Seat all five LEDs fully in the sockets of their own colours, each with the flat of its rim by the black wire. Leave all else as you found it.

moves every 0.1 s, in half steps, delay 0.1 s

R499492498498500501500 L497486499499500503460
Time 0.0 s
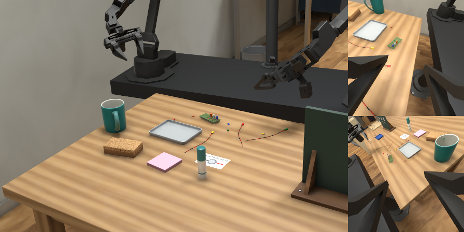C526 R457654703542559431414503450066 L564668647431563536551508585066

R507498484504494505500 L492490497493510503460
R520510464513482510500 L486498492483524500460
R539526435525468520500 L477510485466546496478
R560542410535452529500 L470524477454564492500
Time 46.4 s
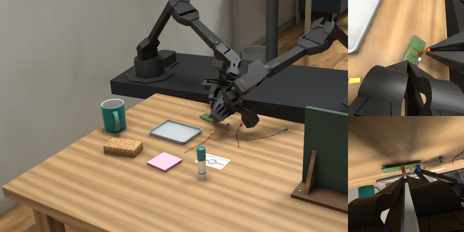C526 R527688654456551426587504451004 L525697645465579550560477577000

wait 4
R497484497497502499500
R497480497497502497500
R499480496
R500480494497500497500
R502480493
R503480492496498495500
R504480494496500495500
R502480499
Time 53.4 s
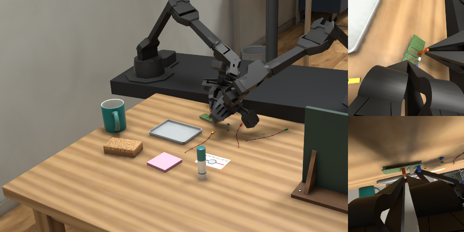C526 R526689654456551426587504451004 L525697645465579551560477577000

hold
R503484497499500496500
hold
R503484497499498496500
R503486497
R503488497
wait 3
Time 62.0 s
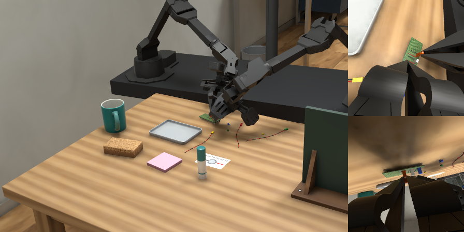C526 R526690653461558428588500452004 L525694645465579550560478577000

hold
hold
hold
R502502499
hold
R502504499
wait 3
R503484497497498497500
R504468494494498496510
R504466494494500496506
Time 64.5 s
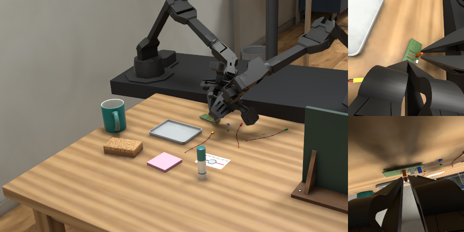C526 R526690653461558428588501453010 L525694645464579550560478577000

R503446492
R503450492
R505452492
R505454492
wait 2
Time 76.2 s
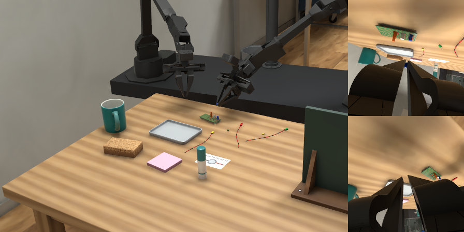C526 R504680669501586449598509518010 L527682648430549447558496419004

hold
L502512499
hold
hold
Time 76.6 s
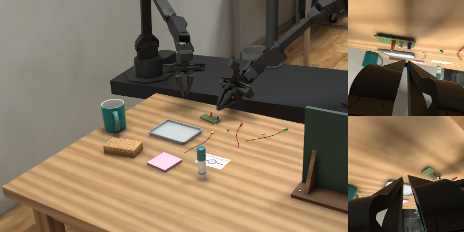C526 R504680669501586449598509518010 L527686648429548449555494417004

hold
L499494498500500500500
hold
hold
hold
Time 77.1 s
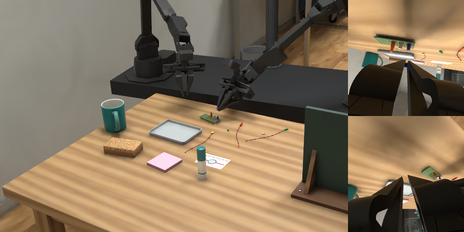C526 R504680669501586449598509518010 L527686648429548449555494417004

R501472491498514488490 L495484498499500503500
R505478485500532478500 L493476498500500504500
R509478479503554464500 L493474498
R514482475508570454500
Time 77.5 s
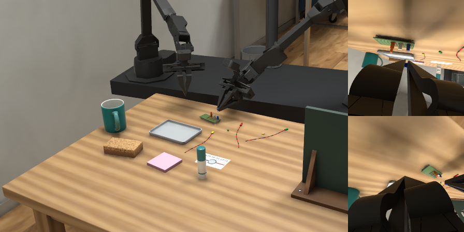C526 R504679669501586450600503509000 L528686648429549449555493417004

R516490475512580448500 L491472499
R516492475513586446500
R516492475516588447500
R517494476518588446500
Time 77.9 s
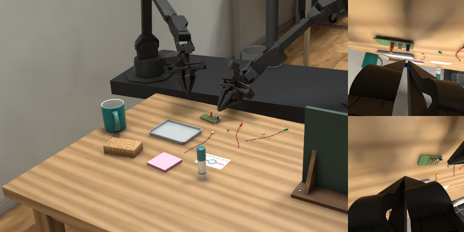C526 R506679666504589455591478465000 L528686648429549449555493417004

R517494476520588447500
R517494476520588447500
R517496476519590450500
R521496477516592453500
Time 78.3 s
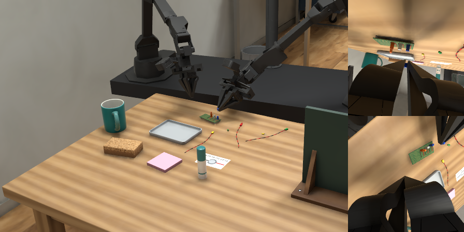C526 R509680664511592463548463421000 L528686648429549449555493417004

R521496477515594456500
R521494477515594456500
R519496478515592456500
R518496476518592457500
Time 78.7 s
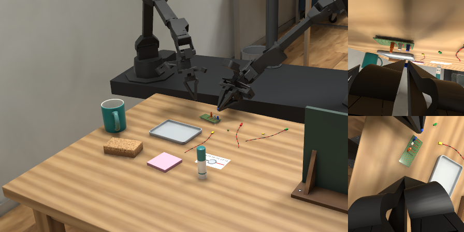C526 R512682661514593466499465406000 L528686648429549449555493417004

R517498476521592455500
R518498476525590454500
R519500478530584450500
R519502478535580446500
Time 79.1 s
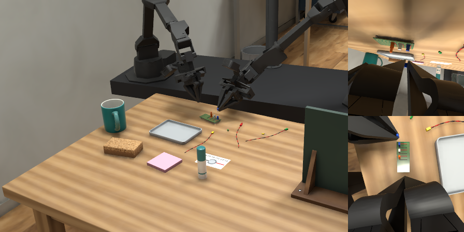C526 R514683659519593470446484417000 L528686648429549449555493417004

R519504478534574448500
R517506476532570455500
R515508477523558465500
R512508480516544475500
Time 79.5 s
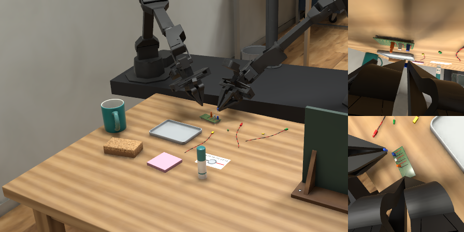C526 R517686657532592477417516446000 L528686648429549449555493417004

R508502482509528484500
hold
hold
hold
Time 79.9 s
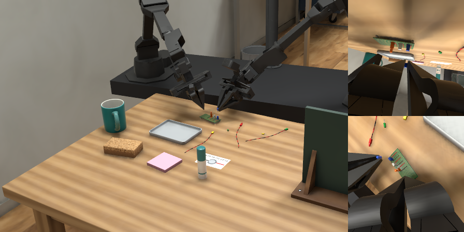C526 R518689656536591478412526460000 L528686648429549449555493417004

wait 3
R500498496 L493462498499506509500
R498512501497500499500 L493456498500510511500
R497522503 L495458498502514512500
R495526504500500500500 L497458497502514510500
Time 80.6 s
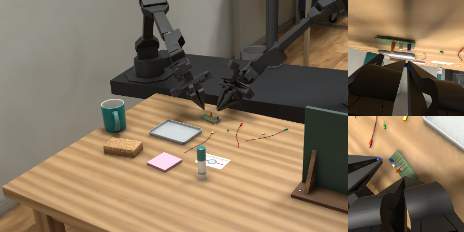C526 R518689656536590478412526460000 L527686648428549450553493416004

R498522501 L497456497502514510500
R498516501 L497460497501514508500
R499514503502500499500 L497466497501512508500
R497514503 L497476497500510506500
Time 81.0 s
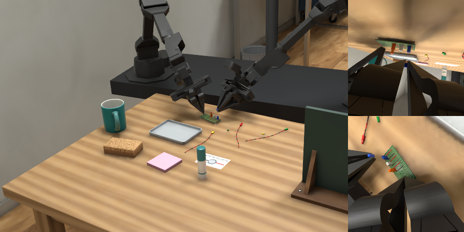C526 R518694657536591478412526460000 L527687648424549458546495412004

R497510503 L497488497501506504500
L499500496500504500500
L499502498
hold
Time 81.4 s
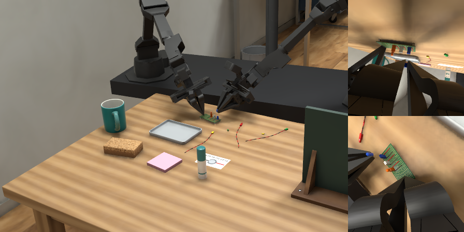C526 R518695657537591479412526460000 L527688648422549460543496410004

R497506503501500502500 L499502498
hold
hold
hold
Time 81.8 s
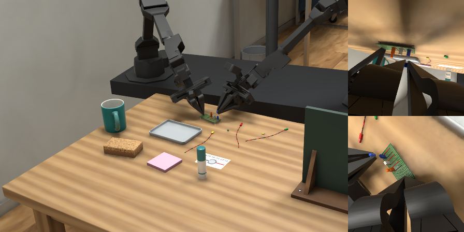C526 R518695657537591479412526460000 L527689648423550461543496410004

hold
L497490497501498504500
L495488498501496504500
L495488498501494504500
L495490498500494504500
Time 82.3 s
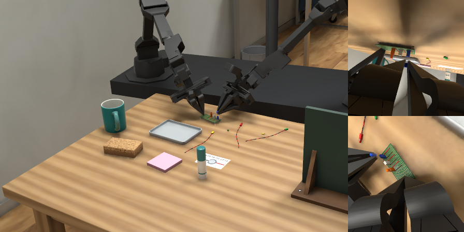C526 R518695657537591479412526460000 L527689648423550460544496410004

hold
L489486500500500504500
L488486502499504503500
hold
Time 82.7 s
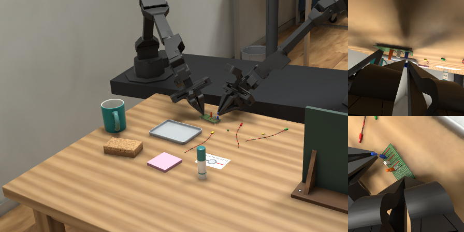C526 R518695657537591479412526460000 L527690647424550459545496411004

hold
L491486504500500504500
L492486501500498504500
L494488500500496504500
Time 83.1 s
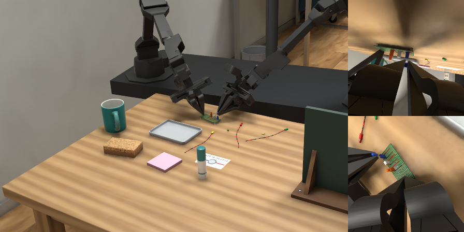C526 R518695657537591479412526460000 L527690648423550460545496411004

L493488498500498504500
L494490500499502503500
L492492501
L493492503
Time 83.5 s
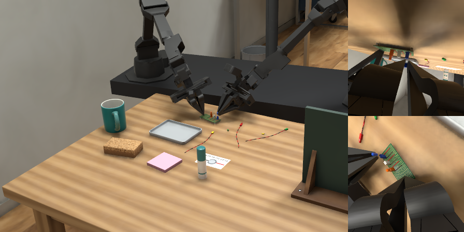C526 R518695657537591479412526460000 L527690648424550459545496411004

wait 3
L496488500
L497484499
L497486499501502502500
L497488499503502501500
L497488499
L497488499
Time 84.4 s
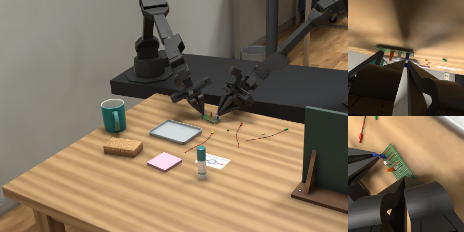C526 R518695657537591479412526460000 L527691648423550460544496410004

L497488499
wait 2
R500468494496500500500 L497486499
R502436489489500498500
R503428486488500496500 L497488499501502502500
L499490498503502501500
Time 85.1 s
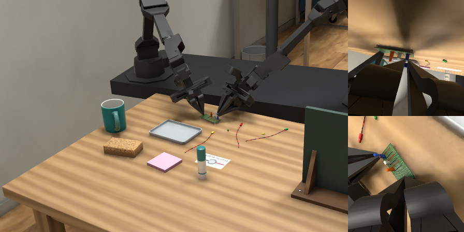C526 R517695657536591479412526460000 L527691648423551461544497410004

L499492498
L499492498
R505438485 L499492498503500501500
hold
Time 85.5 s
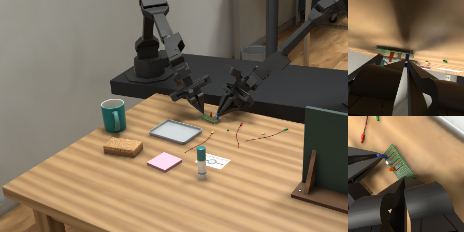C526 R518694657536591479412526460000 L527691648423551462543497410004

hold
hold
hold
L499492498503502501500
L499494498
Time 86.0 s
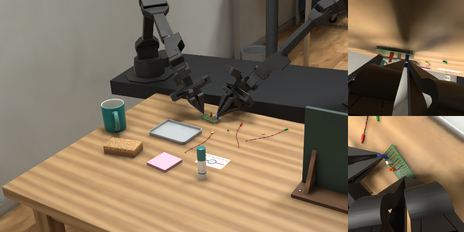C526 R518693657536591479412526460000 L527691648423552462543497410004

hold
hold
hold
L497480499500500504500
L494468500498500507510
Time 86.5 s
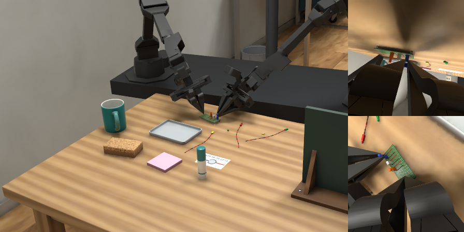C526 R518693657536591479412526460000 L527692648423552463542498409004

L494466500498500507505
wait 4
L494464500
L492454501499500509500
L492444501498500511500
L492440501
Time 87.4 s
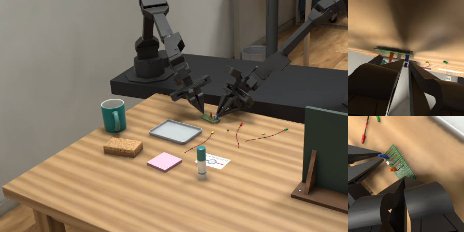C526 R518693657536591479412526460000 L527692648423552463542498409009

hold
hold
L493446503
L492450501499500509500
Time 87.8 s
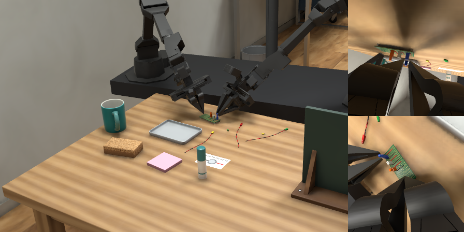C526 R518693657537591479412526460000 L527690648423551463542498409009

L492454501499500509491
L492456501
L492456501
L494458500499500509500
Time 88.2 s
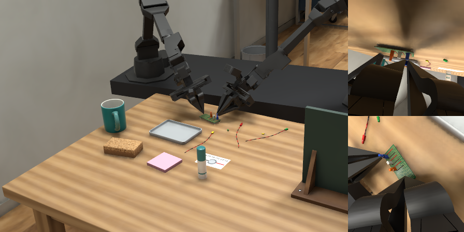C526 R518693657537591478412526460000 L527690648423552463543498410004

L494460500
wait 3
L496464500500500506500
L495468498
L497472499502502506500
L497474499501502504500
L497478499503502503500
L500482500503502501500
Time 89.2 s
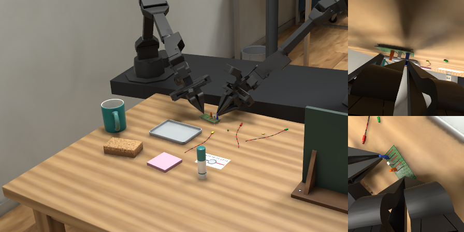C526 R518693657537591478412526460000 L527691648423552463542498409004

L500486500504502500500
L503490501
L503492501504502500500
hold
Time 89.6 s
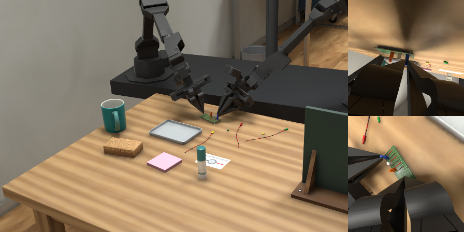C526 R518693657537591478412526460000 L527691648423553465541499409004

L503494503
hold
hold
L498480501500500504500
L493466498498500507510
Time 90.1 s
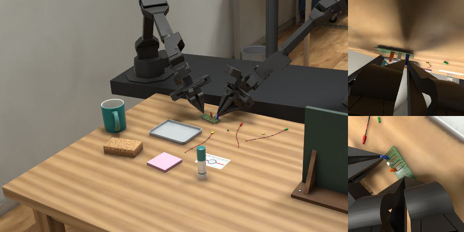C526 R518693657537591478412526460000 L527691648423554466541500409004

L492464497498500507506
hold
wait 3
L498444501499500509500
L504424505
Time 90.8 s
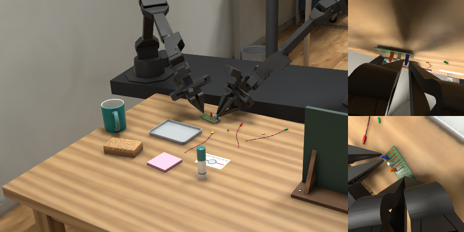C526 R518693656537590478412526460000 L527691648423554466541500409009

L507406508
L508400510500502511500
L505416509
hold
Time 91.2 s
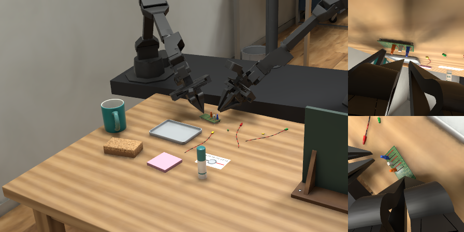C526 R518693656537590478412526460000 L529686648423554465541499409009

L500448504
hold
hold
R506424483481486501515 L496464500490494508500
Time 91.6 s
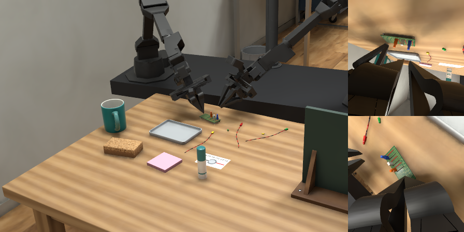C526 R518693656537590478412526460000 L529683648423553466541500409009

R508408476473470508500 L496472495481486507500
R509416467466448517500 L505470485472472505500
R510434460463430525500 L518474474470460499500
R512446454458418531500 L530476462476450488500
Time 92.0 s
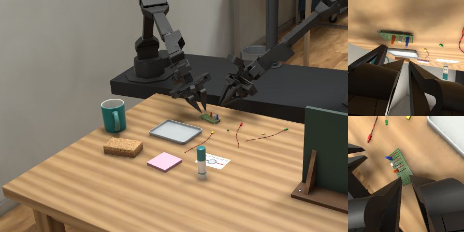C526 R518689655535591477417519448015 L530682647424550457546493411009

R512460453460414535500 L542478454486444480490
R512474453461412537500 L548484447503442473500
R511476451461412539500 L552486441514444471500
R513476450459410539500 L552488441529448469500
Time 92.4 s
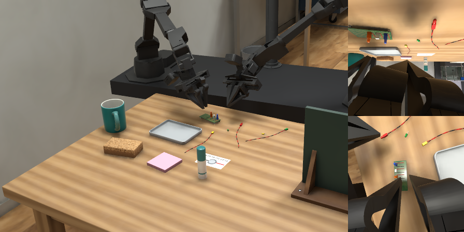C526 R518684649530592474449492414015 L536680640445550433566478428000

R513476450462410540500 L554484440538452470500
R513478450463412542500 L555476442548458475500
R511482451464412544500 L554470445557464480500
R513484450464412546500 L554484445566468483500
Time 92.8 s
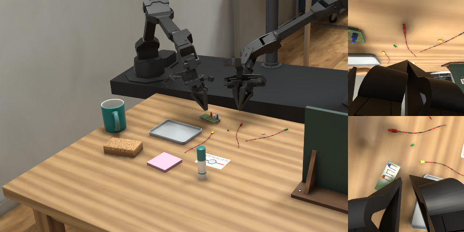C526 R519683642523592469500468405015 L545681632474570433578474443000

R512486448466412545500 L554500445571472485500
R514490447467414547500 L552504446574476491500
R512492448469416548500 L550504446572482498500
R515494451471422548500 L543508451565486503500
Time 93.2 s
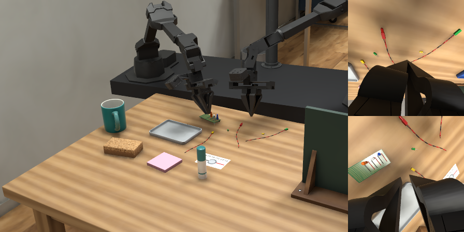C526 R521684633516591462558461429015 L556684623495594465583485447000

R515496456474428542500 L535510457558488505500
R514500464477442535500 L523512465545490506500
R513504472482458526500 L513512473533492507500
R511498479487474516500 L506504483520496507500
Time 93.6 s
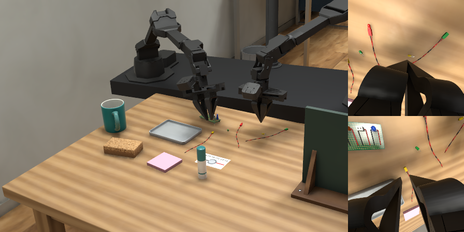C526 R522686628510590457586470459015 L562688618496600493586500449000

L500498489
L497492493504498505500
hold
hold
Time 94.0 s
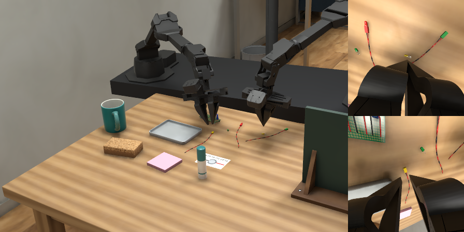C526 R522689627509589456592476469015 L563689616494600501587506451000

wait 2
R506488487 L494484496
R504500483 L494478496497500503500
R505508481495498498500
R505510479
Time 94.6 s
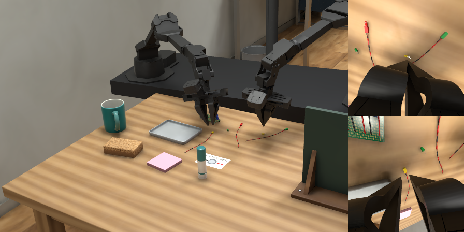C526 R523690626509589456592476469015 L563690616495600502587506451000

R505504479
R503498480
hold
hold
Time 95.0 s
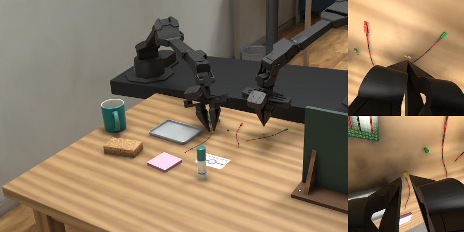C526 R523694624509589456592476470015 L563690616495600502587505451000

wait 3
R501480491
hold
hold
R501482491
R502486489495502498500
R502488489496504500500
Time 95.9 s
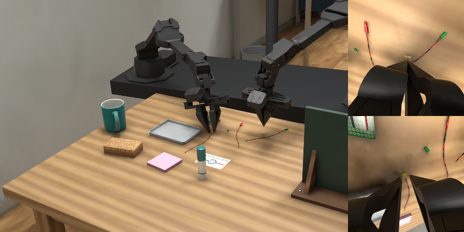C526 R523695624509589456592476470015 L563689616495600502587505451000

R501492491
hold
R500492494496500500485
hold
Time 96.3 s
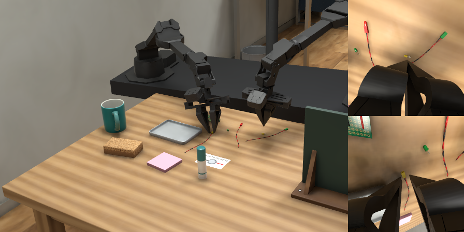C526 R523695623508589455592475469015 L563689616495600502587505451000

hold
hold
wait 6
R497434499493500498500 L492500501499502503500
R496376501488500496500 L493520505501504502500
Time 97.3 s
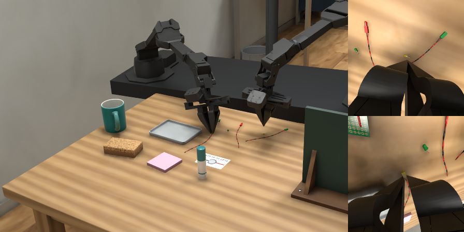C526 R523695623509588454592475469005 L563689616495600502587505451000

R488322509 L492534507
R481278516483500494500 L495540508503504501500
R468280528483500494500 L496532506
R452314538 L495522504
